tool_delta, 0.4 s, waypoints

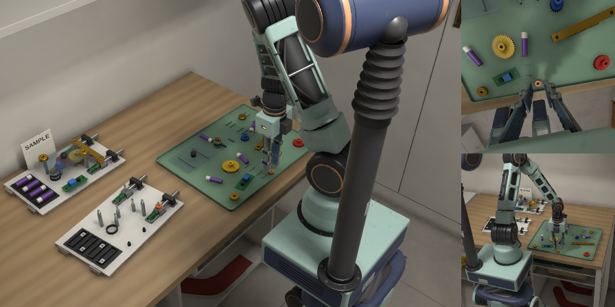R 120 1017 1180, 1 100 0, 62 0 78, 28. Base. Camera 1068, 0 64 77, 100 0 0

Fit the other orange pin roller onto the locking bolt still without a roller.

R500500519500500500500 B500500500
